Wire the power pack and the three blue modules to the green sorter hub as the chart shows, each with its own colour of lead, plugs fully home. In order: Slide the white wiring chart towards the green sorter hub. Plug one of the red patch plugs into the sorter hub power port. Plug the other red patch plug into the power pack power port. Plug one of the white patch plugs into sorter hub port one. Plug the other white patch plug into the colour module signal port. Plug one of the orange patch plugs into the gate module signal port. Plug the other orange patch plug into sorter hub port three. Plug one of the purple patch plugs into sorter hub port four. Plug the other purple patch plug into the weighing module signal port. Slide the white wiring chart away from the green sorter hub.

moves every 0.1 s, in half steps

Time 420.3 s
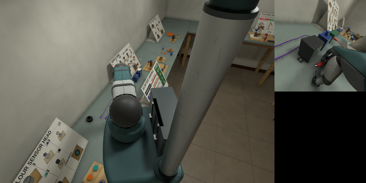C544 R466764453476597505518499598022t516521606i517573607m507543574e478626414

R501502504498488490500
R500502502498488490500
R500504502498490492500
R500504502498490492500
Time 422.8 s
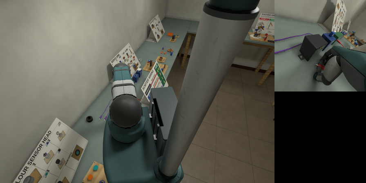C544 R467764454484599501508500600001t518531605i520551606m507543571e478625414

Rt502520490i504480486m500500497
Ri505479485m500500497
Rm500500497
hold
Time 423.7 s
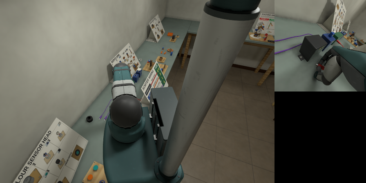C544 R467764454483599501508500600002t518532607i519554609m507543567e478625414

Rt500493499i499511499m500500502
Rt499493500i498512499m500499503
Ri498510500m500500505
Rt499502501i499504500m499500505
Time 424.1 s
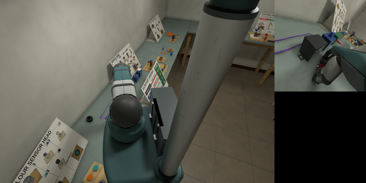C544 R467764454484599501508500600014t518525605i517566607m507543571e478625414

Rt500504500i501494499m499501503
Rt501512496i503486494m500500498
Rt502519492i504480490
Rt502517493i503485492m500500497
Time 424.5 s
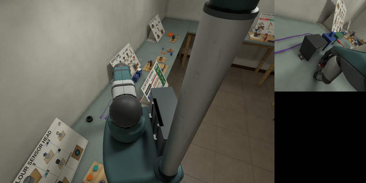C544 R467765454484599501508500600000t518534603i519556604m506543571e478626414

Rt501509497i501491497m500500497
Rt500503500i501495499m500500497
Rt499498501i500498500m500500497
Rt500495502i500502501m500500497
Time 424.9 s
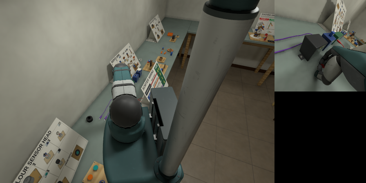C544 R467765454483599501508500600000t518535604i519556606m506543568e478626414

R504500499t499494502i499503501m500500497
R510500498500502500500t500495502m500501499
R516500498500504500500t500499501i499505501m500501502
R516500498m500500504
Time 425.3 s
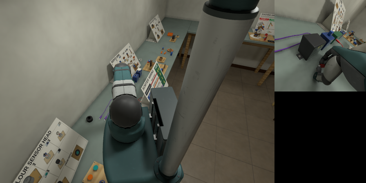C544 R468764454483599501509500600006t518531606i518559607m506544566e479625414

R512500499500502500500m500500504
Rm500500504
Ri500501500m500500503
hold
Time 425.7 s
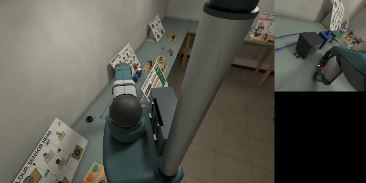C544 R470764453484599502510500599007t518531606i518562607m506544571e480625414

hold
Rm500500501
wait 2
Rt500499501m500500501
Rt499496501i499503500
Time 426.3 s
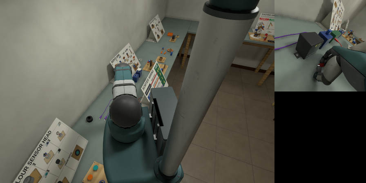C544 R470764453484599502510500599007t518531606i518563607m506544572e480625414

Rt499494501i499506501m500500502
Rt499493502
Rt499494501i499504500
Ri500503500
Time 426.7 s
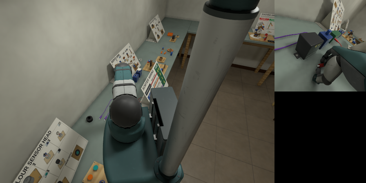C544 R470764454484599502510500599015t517526607i517569608m506543574e480625414

Rt500497500i500501500
hold
R501502498500498498500t500498500
R502502500501494496500
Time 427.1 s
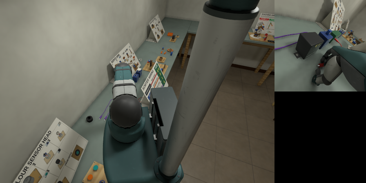C544 R470764453485599501509500600018t517523606i517570608m506544574e480625414

R502502501501490494500
R503500503500490492500i500499500
R505500503500490492500t499503500i500497499m500500499
R505500503500490492500t500506499i501495498m500500497
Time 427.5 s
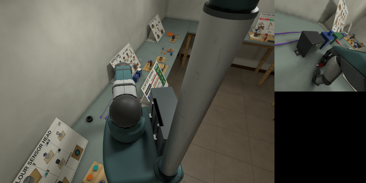C544 R471764454490600500502500600017t517524606i517568607m506544574e480625415

R503500503500490492500t500507499i501495498
R503500503502490491500t500499501i499503501m500500501
R503498503502490491500t500497501i499505502
R502498501500490492500
